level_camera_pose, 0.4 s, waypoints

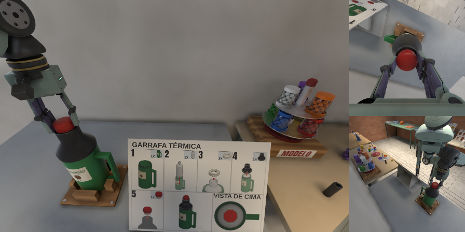R -313 250 318, 0 100 0, -95 0 -31, 46. Base. Camera 573, 0 59 81, 100 0 0
R422563330500600500405500469046 B500500500

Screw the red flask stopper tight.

R422563329500600500404500471075
